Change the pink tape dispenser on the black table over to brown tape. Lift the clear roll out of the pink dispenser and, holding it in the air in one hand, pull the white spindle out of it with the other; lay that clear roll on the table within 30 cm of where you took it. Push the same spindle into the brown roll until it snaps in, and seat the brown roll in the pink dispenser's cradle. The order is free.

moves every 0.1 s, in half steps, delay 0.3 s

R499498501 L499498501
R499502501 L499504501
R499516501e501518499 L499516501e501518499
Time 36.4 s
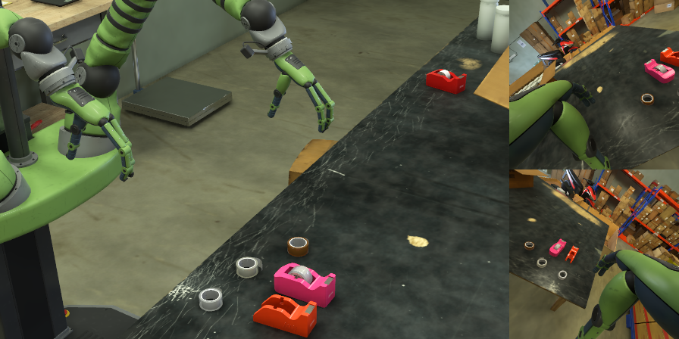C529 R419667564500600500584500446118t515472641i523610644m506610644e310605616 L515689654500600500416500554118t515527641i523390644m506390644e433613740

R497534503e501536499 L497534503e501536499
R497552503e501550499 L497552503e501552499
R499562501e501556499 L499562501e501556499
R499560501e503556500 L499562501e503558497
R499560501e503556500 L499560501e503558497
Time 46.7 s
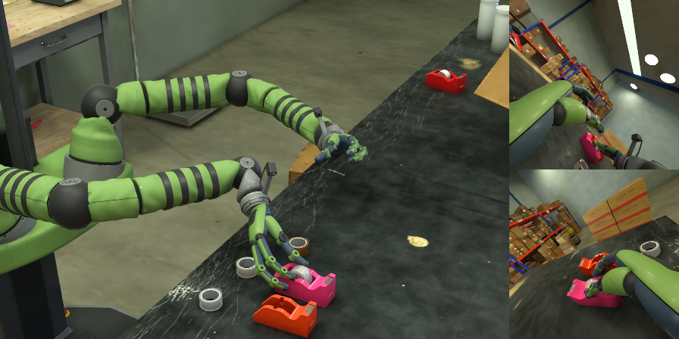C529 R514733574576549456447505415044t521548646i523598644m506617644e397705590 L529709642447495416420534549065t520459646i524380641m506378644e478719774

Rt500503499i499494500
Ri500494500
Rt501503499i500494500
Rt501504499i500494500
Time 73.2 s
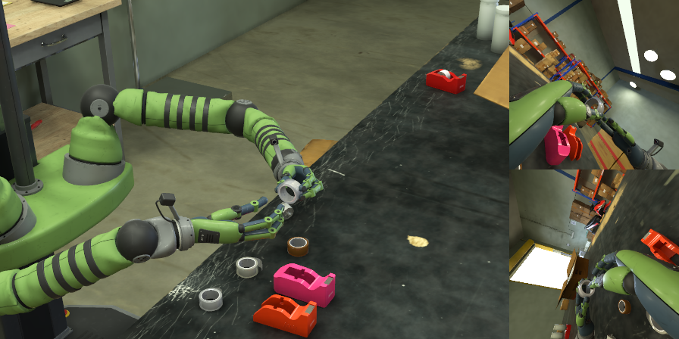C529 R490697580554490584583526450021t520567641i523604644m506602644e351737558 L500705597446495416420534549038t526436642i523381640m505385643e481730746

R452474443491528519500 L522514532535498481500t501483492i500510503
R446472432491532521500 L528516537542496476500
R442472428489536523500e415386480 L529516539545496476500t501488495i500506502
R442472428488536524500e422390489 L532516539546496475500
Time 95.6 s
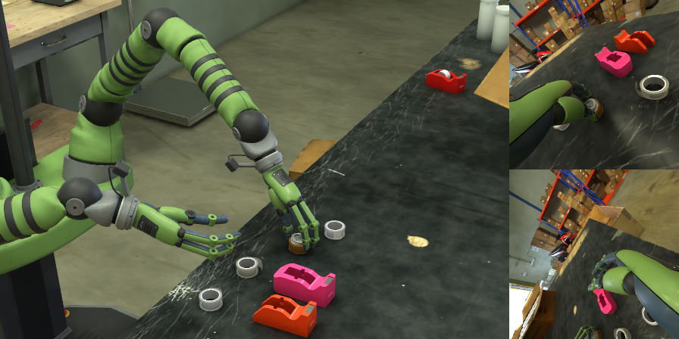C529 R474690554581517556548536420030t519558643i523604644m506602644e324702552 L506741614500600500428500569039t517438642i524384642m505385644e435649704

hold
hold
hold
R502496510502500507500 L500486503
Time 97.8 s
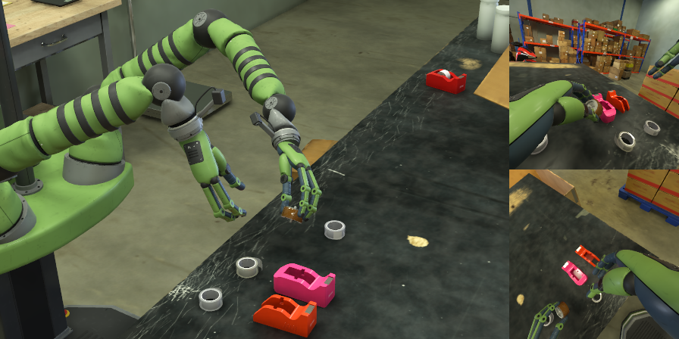C529 R484686577549573547495557418041t517547645i523604644m506602644e368669581 L503719607464571440429521567039t517438642i524384642m505385644e464664741

R526494560464528515500e569494590 L491468483453504527500
R528498557462528508500 L490470482453504527500
R531502554460528504500 L490470482454504525500
R531504552459528497500e544496578 L491476483460504522500
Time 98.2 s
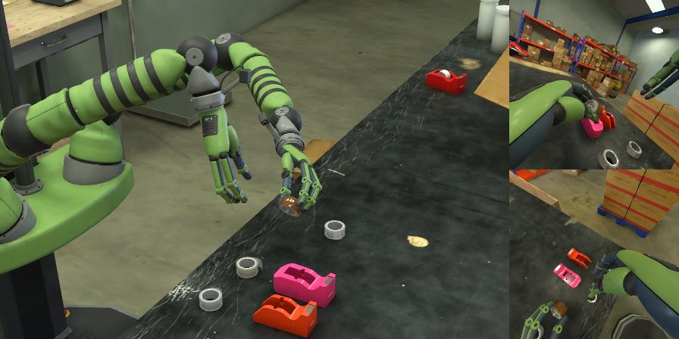C529 R488685587541588523473536411041t517547645i523604644m506602644e383663600 L501712603454544423426529561039t517438642i524384642m505385644e477691751

R532508550462530491500e539498573 L493480485467504518500
R531510546461528485500e533498567
R532512544464528483500e531504566 L494492494
R531514543465526478500 L496496499496500502500
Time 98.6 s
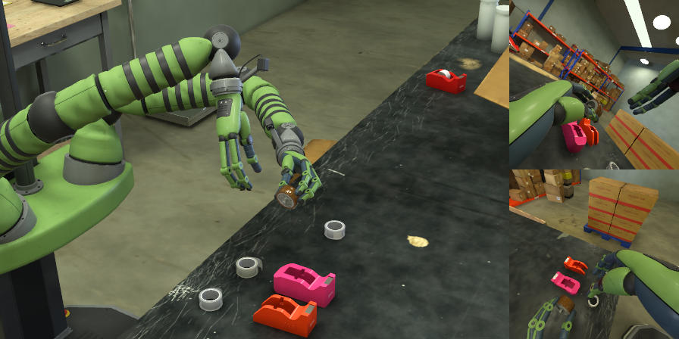C529 R493685593541591500460518410041t517547645i523604644m506602644e390663610 L500707600448521417424533556039t517438642i524384642m505385644e481710751

R529514542468524475500
R525512535474520475500
R519510526480516481500
R509506517487510488500
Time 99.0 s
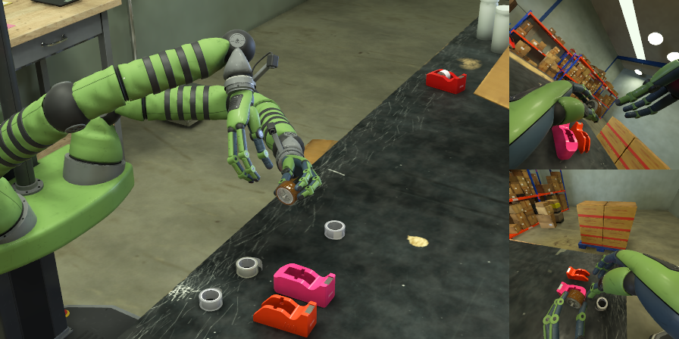C529 R500687600548583472446503416041t517547645i523604644m506602644e395663622 L500705599446510416423534554039t517438642i524384642m505385644e481720749

R503502508
L496498499
hold
hold
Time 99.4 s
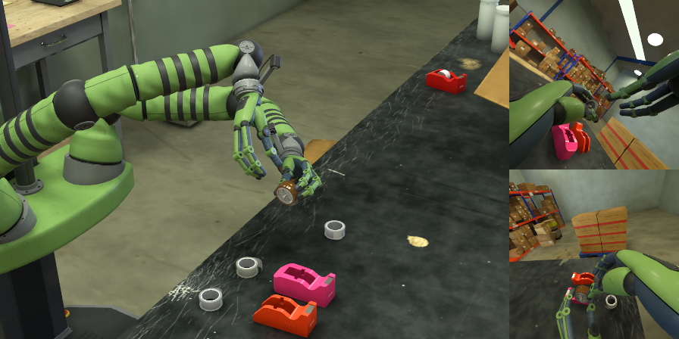C529 R503689604553575460439500421041t517547645i523604644m506602644e398664626 L500705599446510416423534554039t517438642i524384642m505385644e481720749

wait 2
R496498499
R493498496 L494498497
hold
R494498494
hold
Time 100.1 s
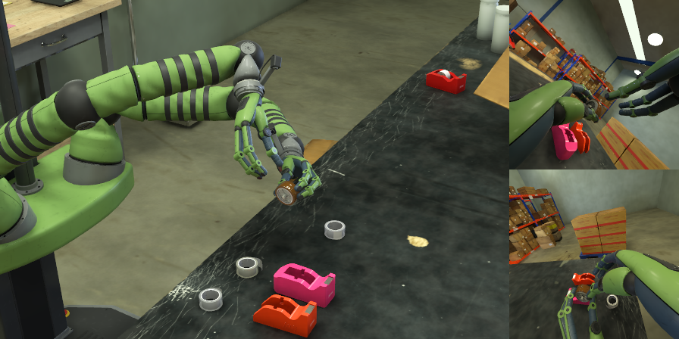C529 R503689604553574458439500421041t517547645i523604644m506602644e398665626 L500705599446510416423534554039t517438642i524384642m505385644e481720749

hold
hold
R506510494
R515522490
R524534484
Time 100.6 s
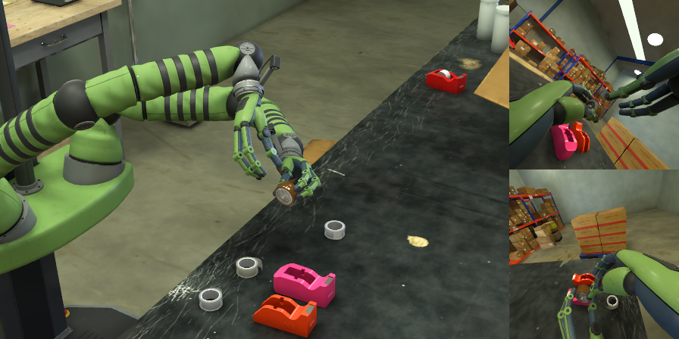C529 R503689603553574458439500421041t517547645i523604644m506602644e397664626 L499705599446510416423534554039t517438642i524384642m505385644e481720749

R528538482
R526536481
R522532482
R515524484
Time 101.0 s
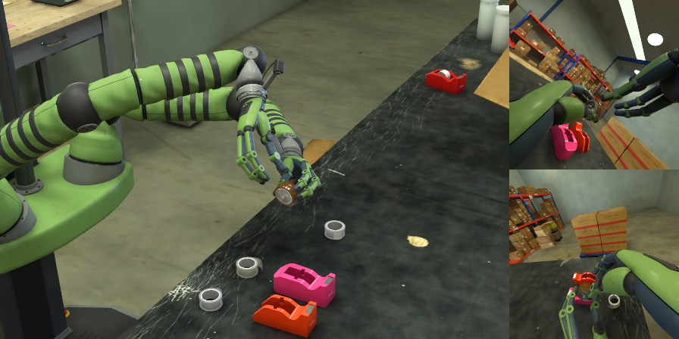C529 R505692602553574459439500421041t517547645i523604644m506602644e399667626 L499705599446510416423534554039t517438642i524384642m505385644e481720749

R508518486
R500510486
R494504486
R488500486
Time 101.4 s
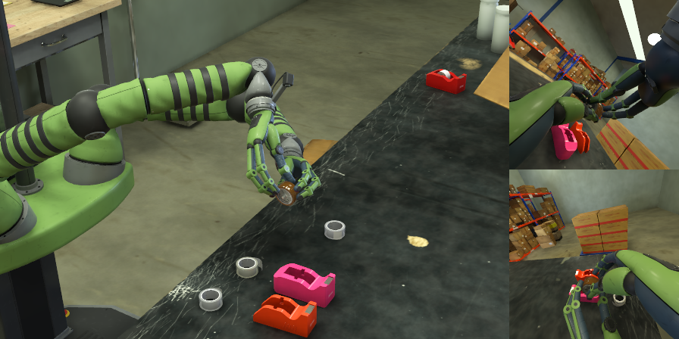C529 R510697599553574458439500421041t517547645i523604644m506602644e403672628 L499705599446510416423534554039t517438642i524384642m505385644e481720749

R487500485
R487500485
R488500486t500505499
Rt500509498
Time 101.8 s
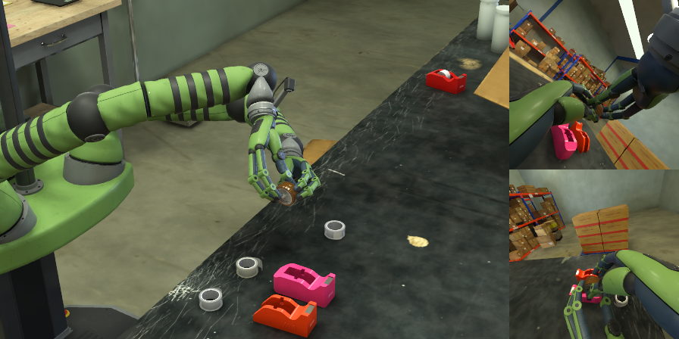C529 R510699597553574458439500421043t517545646i523604644m506602644e402672626 L499705599446510416423534554039t517438642i524384642m505385644e481720749

R493500493t501513497
Rt501515497
R494500494500502500500t501515497 L503496503
Rt500512497
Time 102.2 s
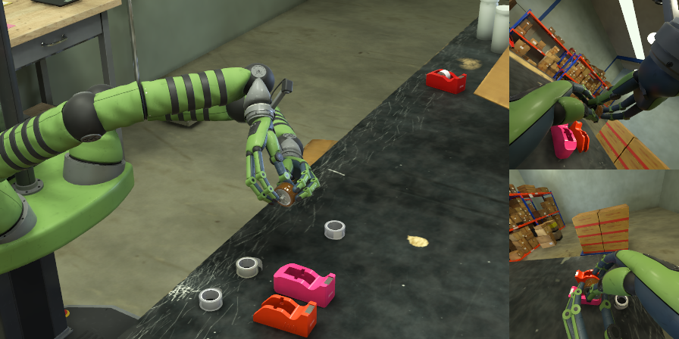C529 R509699595554574459439500421044t517543645i523604644m506602644e401671624 L499705598446510417423534554039t516438642i524384642m505385644e481720748

Rt499509498
Rt498505499
R496500499t497497501 Lt507484494i500509502m500508501
R499500504t497494502
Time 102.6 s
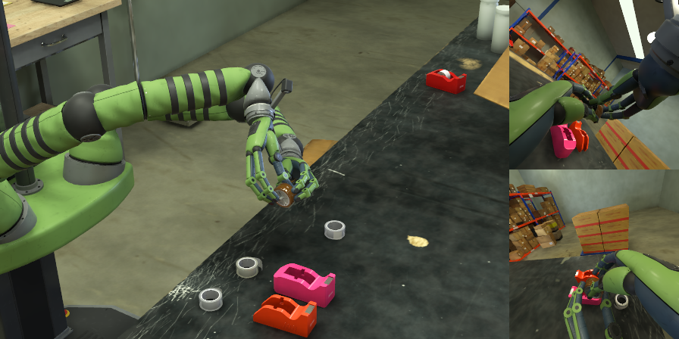C529 R509699595554574459439500421039t518548644i523604644m506602644e401671624 L498705598445511417423534555039t516439642i524385642m505385644e481720748

R502496510504500498500
R503490511511498491500t498497501 Lt504484494m501506500
R502484510518496487500t499502500 Lt501484494
R496478504524494484500t501505499 Lt498489497i500506502
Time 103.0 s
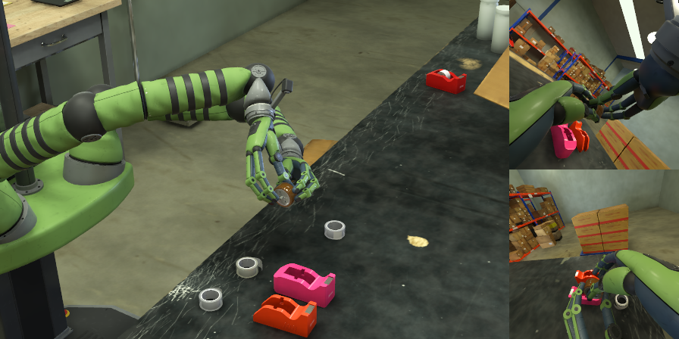C529 R509699595554574458438500421045t516543646i523604644m506602644e402671625 L499705598446510417423534554039t520440642i523385642m505386644e481720748

R496480502522496485500t502505499e479490467
R494486500515498490500e487496476
Lt503489497
Rt501500500 Lt504489496
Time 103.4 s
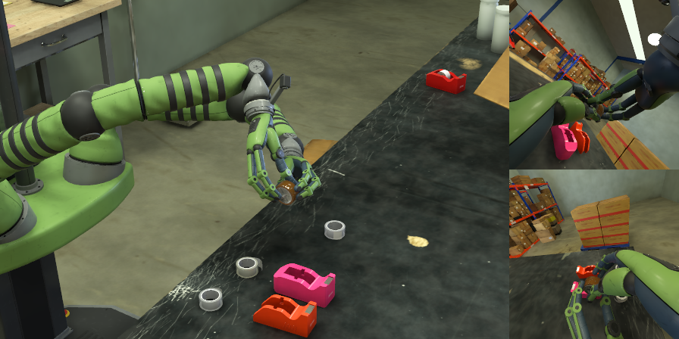C529 R510697597559573467441512420043t515545646i523604644m506602644e399669622 L500705599446510416423534554040t519439642i524384642m505385644e481720749

Lt504489496
hold
Rt504508499i500494501 Lt500488496
Ri501493501 Lt498488496
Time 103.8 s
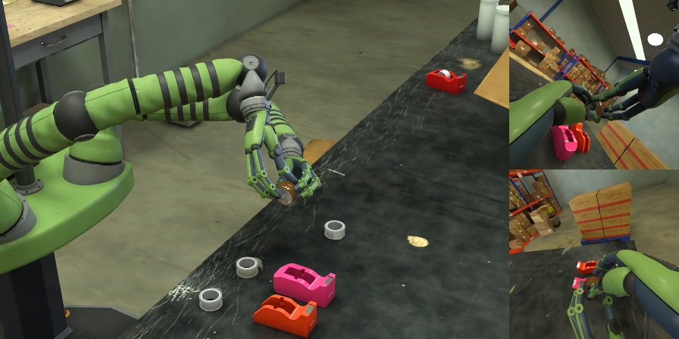C529 R510696598562573471442518421041t516546645i523604644m506602644e398668620 L500705599446510416423534554040t520440644i524384642m505386644e481720749

Ri501493501
Rt502504499i500493500
Ri500493500
Ri500493500
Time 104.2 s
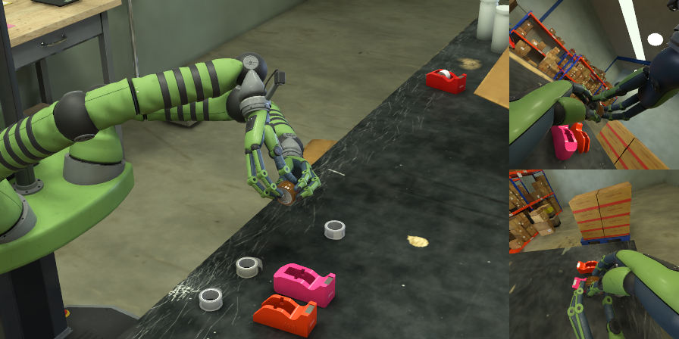C529 R510696598562573471442518421032t520553644i524598645m506602644e398668620 L500705599446510416423534554040t519440643i524384642m505386643e481720749

Rt500501500i500493500
Ri499493500
Rt499500500
hold
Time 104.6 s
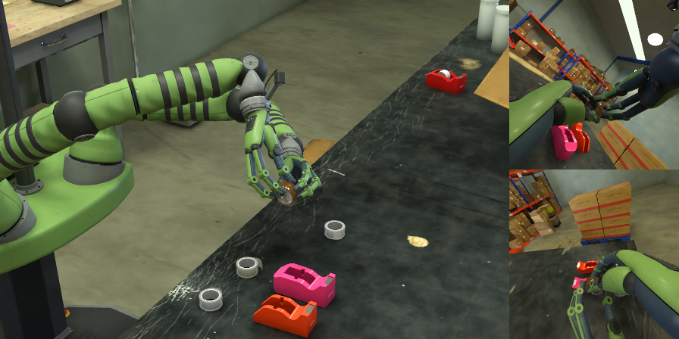C529 R510696598562573471441518421026t522555644i524591645m506602644e398668620 L500705599446510416423534554040t518440643i524384642m505385643e481720749

Ri500495500
Rt500502499
Rt501504499
hold
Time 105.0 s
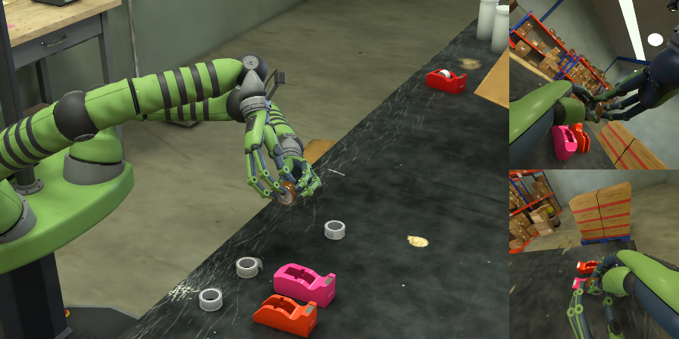C529 R510696598562573471441518421026t521554644i523589645m506602644e398668620 L500705599447510416423534553040t518440643i524384642m505385643e481720749

Rt501504499
Rm500507500
hold
Rt501503499m500507499
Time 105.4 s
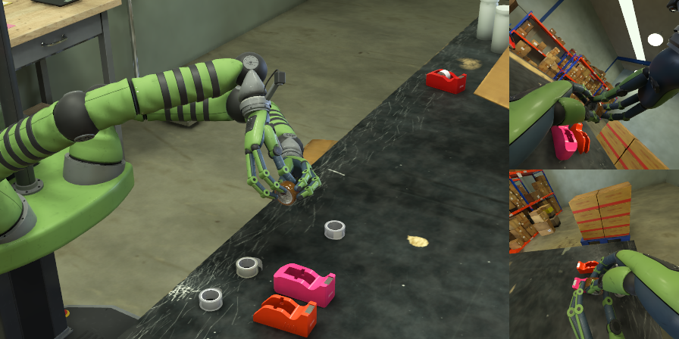C529 R510696598562573471441518421026t521555644i524589645m506602644e398668620 L500705599447510416423534553040t518440643i524384642m505385643e481720749

Rm500506500
Rt501502500
Rt500501500m500503500
Rm500503500
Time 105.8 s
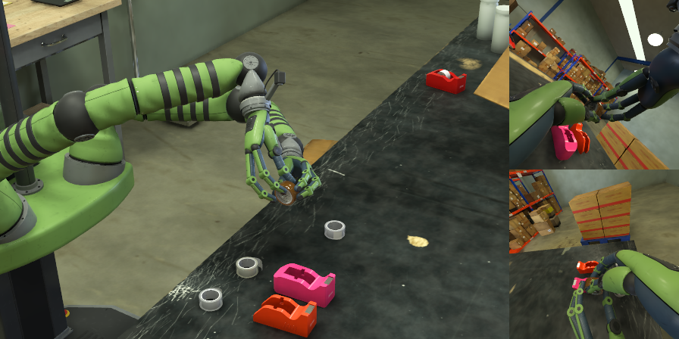C529 R510696598562573471441518421030t521555644i524589645m506611643e398668620 L500705599447510416423534553040t518440643i524384642m505385643e481720749

Rt499502500m500503500
hold
Rm500502500
Rt500504499
hold
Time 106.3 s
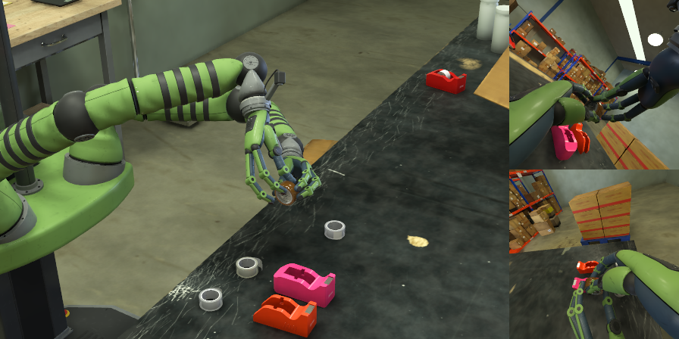C529 R510696598562573471441518421033t521554644i524589645m506616644e398668620 L500705599447510416423534553040t518440643i524384642m505385643e481720749

Rt501504499
Rt502504499
Lt502500500i500493498m500494499
Rt502504499 Lt503500500m499493498
Lt503501500i500493497m499493498
R496498499t500504499 Lt502500500i501495498m499495499
Rt499505499 Li501498499m500498501
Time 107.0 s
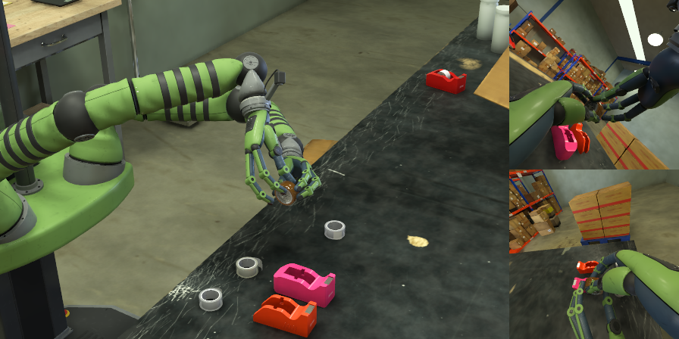C529 R510696598562573471442518421033t522555644i524589645m506617644e398668620 L500705599446510416423534553043t519440643i524381641m505382643e481720749

Rt498505499 Lt499499500
Lt497499500i500501500m501500501
Lt498500500m501498501
Rt500504499 Lt498500499
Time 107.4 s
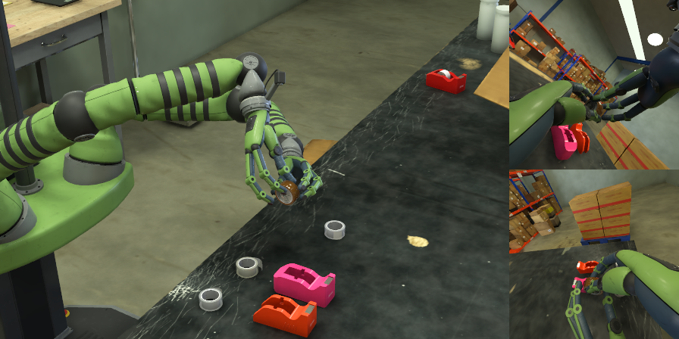C529 R510696598562573471442518421033t521555644i524589645m506617644e398668620 L499705599446510416423534554050t521440644i525375639m504376642e481720749

Rt501503499 Lt499500500m500498500
Rt503503499 Lt500499500
Rt504502499
Rt504503499
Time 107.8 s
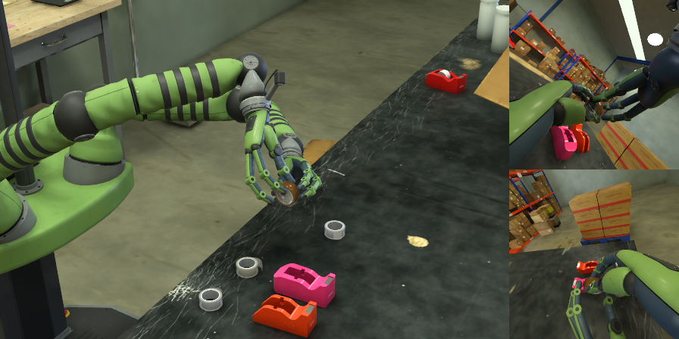C529 R510696598562573471441518421032t520555645i524589645m506617644e398668620 L499705599446510416423534554050t519440644i525376639m505375643e481720749

hold
Rt500504499
Rt498505499
Rt497505499
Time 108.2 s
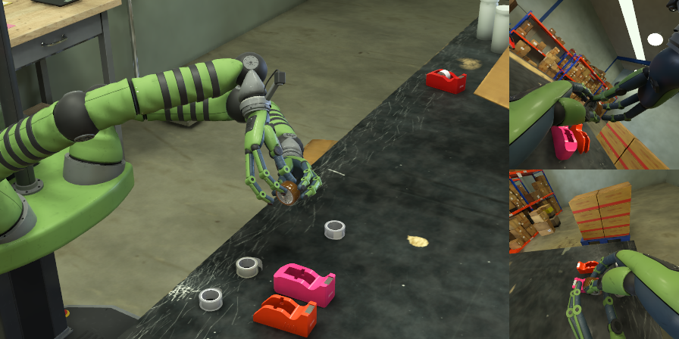C529 R510696598562573471441518421033t523554645i524588645m506617644e398668620 L500705599446510416423534554050t519439644i525376639m505374643e481720749

Rt497505498
Rt497505498
hold
Rt501504499 Lt501500500
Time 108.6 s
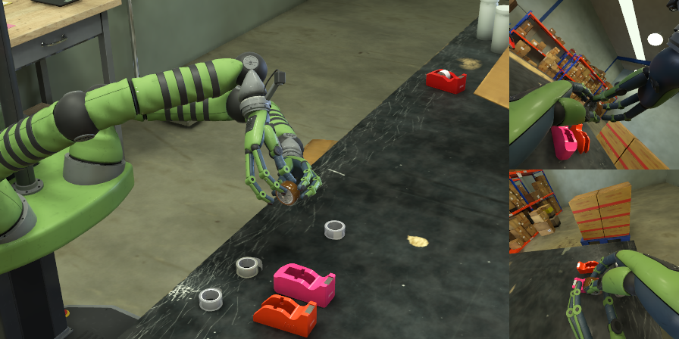C529 R510696598562573471441518421033t521555645i524588645m506617644e398668620 L499705599446510416423534554050t519440644i525376639m505374643e481720749

Rt504504499 L496498502
Rt505504499 L496498507t501500500
Rt505504499 L499498516
Rt504503499 L509496528
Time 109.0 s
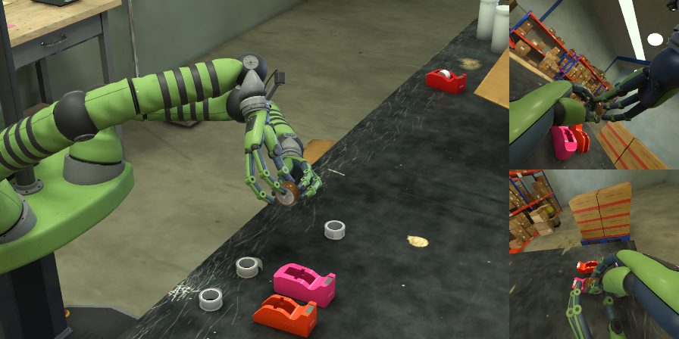C529 R510696598562573471441518421032t518555644i524588645m506617644e398668620 L499705599446510416423534554050t519440644i525376639m505374643e481720749

Rt502504499 L522494546m501500501
Rt499504499 L537490571t499500500
R496504496497500497500t497504499 L548486595
R495516485493498493500t497504499 L555482616
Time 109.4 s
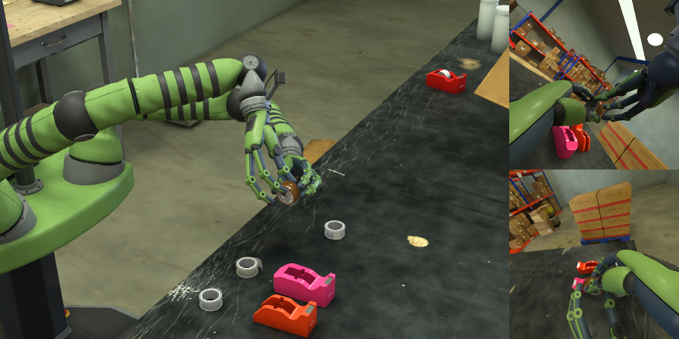C529 R510696598562573471441518421033t524554644i524588645m506617644e398668620 L500705601446510416423534554050t520440644i525376639m505374643e481720751

R492536468487498488500t497504499 L559482627
R487560449480498481500t497504499 L561482633
R484572441477498478500t499504499 L557484623
R484568447480498481500t501504499e474514437 L546486599
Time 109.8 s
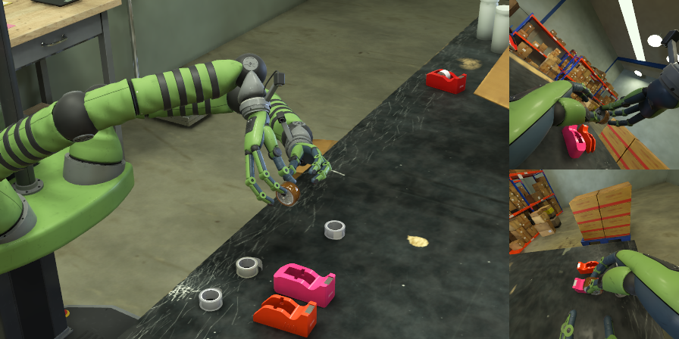C529 R510697596563571469442517420033t521555644i524588645m506617644e396668617 L508703617447510416423534553050t519440644i525376639m506374644e480717765

R489556459484498485500t504503499e491552428 L533488573
R491542466487498488500t505503499e504586418 L526490557
R492536468487500488500e505602419 L524492550
R491532466488500486500e507600429 L523492552
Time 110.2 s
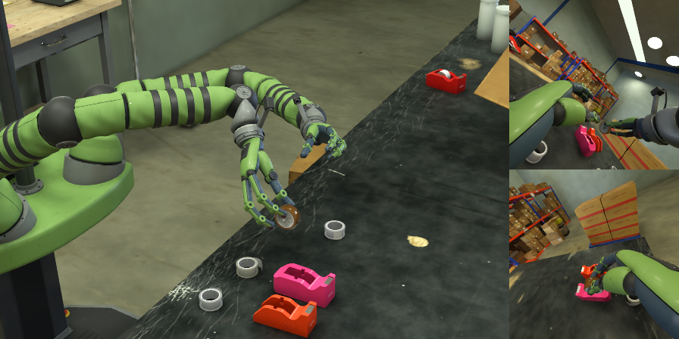C529 R509706588570561463445514418033t519555644i524588645m506617644e392667609 L517701635447510416423534553050t519440644i525376639m506374644e478715775

R496538463488500486500t498501500e504600440 L527490564
R505546457488500486500t496501500e506602450 L535488577
R514548459490500490500e511584471 L529490563
R525544465t497502500e515562493 L517492538
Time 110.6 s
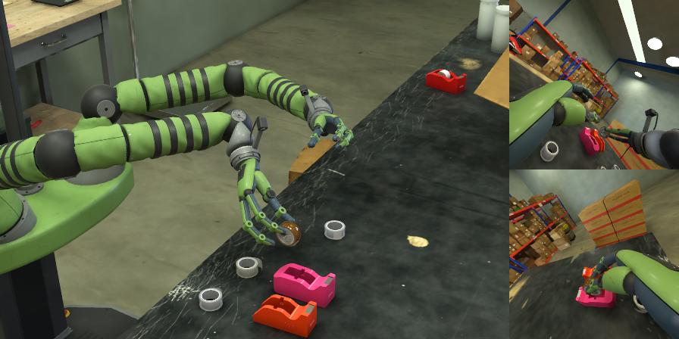C529 R509713582575552459446511417033t523554644i524588645m506617644e392685593 L522700645446510416423534553050t519440644i525376639m506374644e476713782

R526532475t500503500
R522522482t503504499
Rt505507498
R504504496t505507498 L497498500
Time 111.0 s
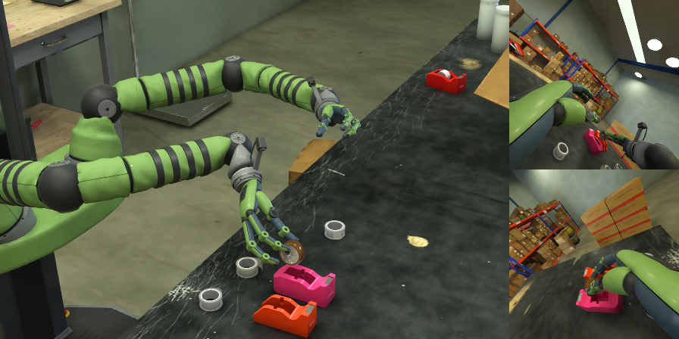C529 R512721576577546456447510416034t518553644i524587645m506617644e394696590 L526699654446510416423534554050t519440644i525376639m506374644e474712785

Rt505506498
hold
hold
Rt496500500
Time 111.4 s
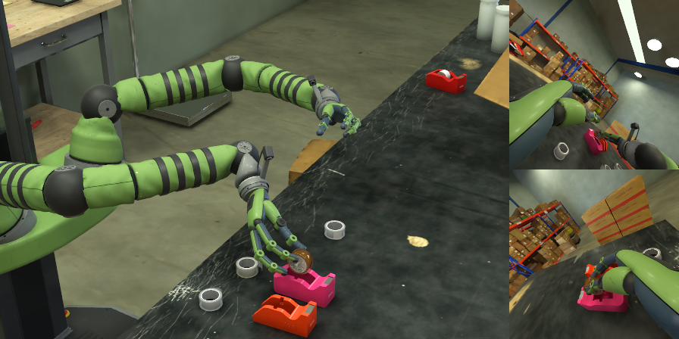C529 R514723574577546456447510416033t522555644i524588645m506617644e395697591 L526699655446510416423534554050t519440644i525376639m506374644e474712785

Rt496498501
Rt495498501
Rt496500501
R496498499501500499500t498503500
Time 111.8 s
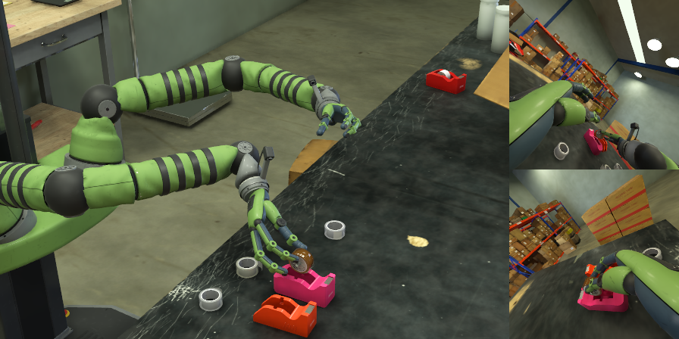C529 R515723574577546456447510416033t524555644i524589645m506617644e395697591 L526699655446510416423534554050t519440644i525376639m506374644e474712785

R494500497510498493500t500507498e494514486
R491502495519496485500t503505499e485534469
R489504495525496482500t505504499e479552461
R487506493526496481500t505504499e483562462
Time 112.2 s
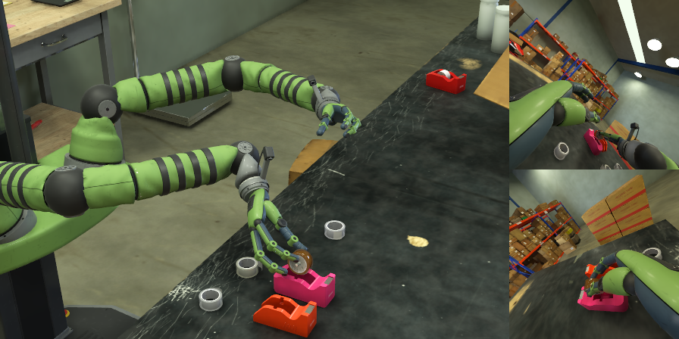C529 R514723574577546456447510416034t518552645i524586645m506617644e395698591 L526699655446510416423534554050t519440644i525376639m506374644e474712785

R490506493518498487500t505504499e487552473
R491508495511498491500
R494506494
R493504493
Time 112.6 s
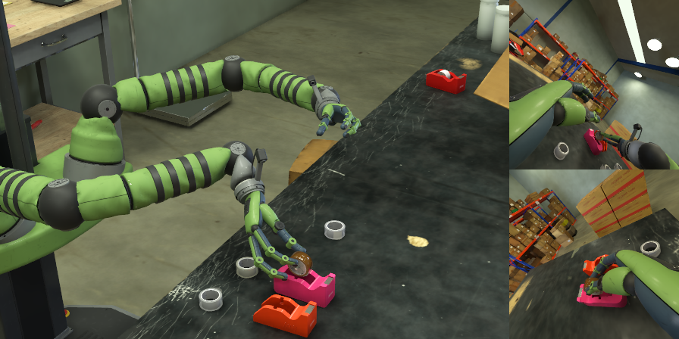C529 R514724574582544463450524417034t522553645i524587645m506617644e393704586 L526699654446510416423534554050t519440644i525376639m506374644e474712785

R493500493500500500500t496504499
R491498492
R493498493499500501500t497505499
R494500494497500503500t497505498
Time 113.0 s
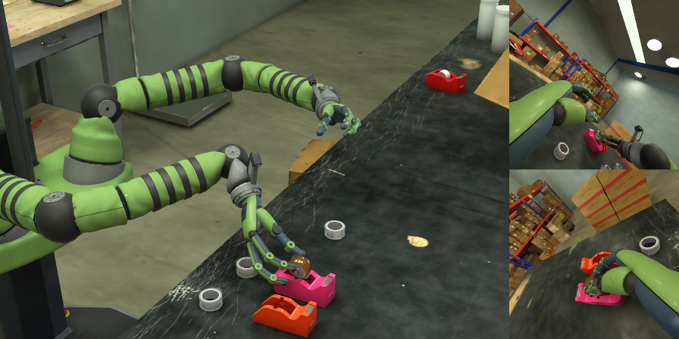C529 R513725573584543466451530418033t525554645i524588645m506617644e391708583 L526699655446510416423534554050t519440644i525376639m506374644e474712785

R497504500492500506500
R500508506485500510500
R503512508479500513500t501504499
R505514510475500515500t504504499
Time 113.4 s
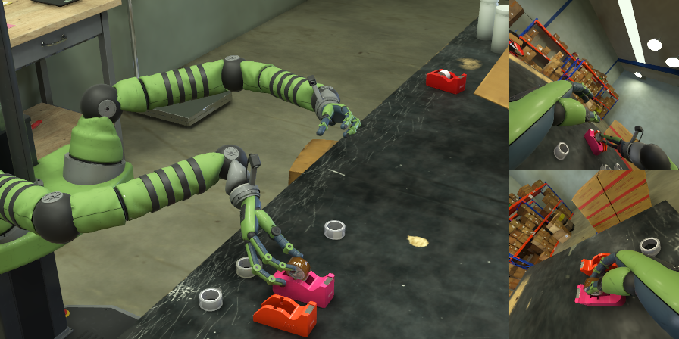C529 R512725572583544466451529418033t520554645i523588645m506617644e390708583 L526699655446510416423534554050t519440644i525376639m506374644e474712785

R503516508475500515500t505504499
R503516511476500513500t505504499
R502512507482500510500
hold
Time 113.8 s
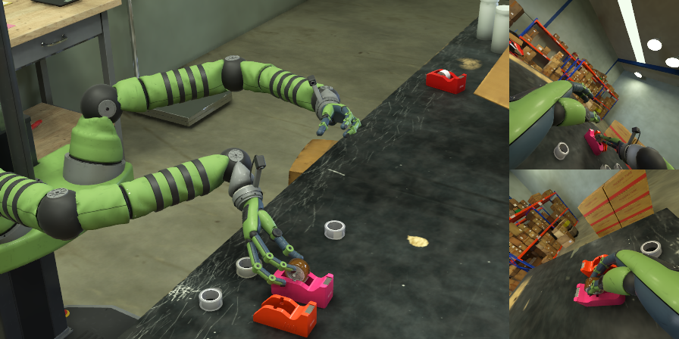C529 R513727573580545461450517415033t520555644i524588645m506617644e393707585 L526699655446510416423534554050t519440644i525376639m506374644e474712785

Rt499504499
hold
hold
R496502499
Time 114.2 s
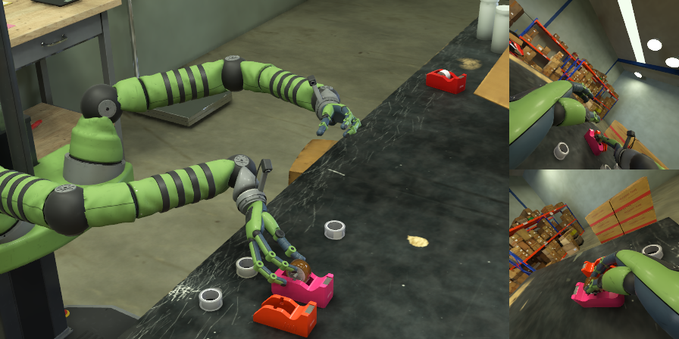C529 R514730574577546456449504414033t524555644i524588645m506617644e395706588 L526699655446510416423534554050t519440644i525376639m506374644e474712785

R496508499e503514500
R497512500
R497516500
R497514500
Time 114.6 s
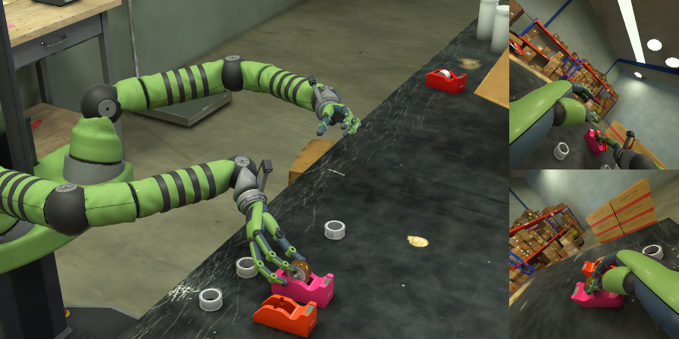C529 R514730574577546456449504414033t522555644i524588645m506617644e395707588 L526699655446510416423534554050t519440644i525376639m506374644e474712785

R497516500
hold
hold
hold
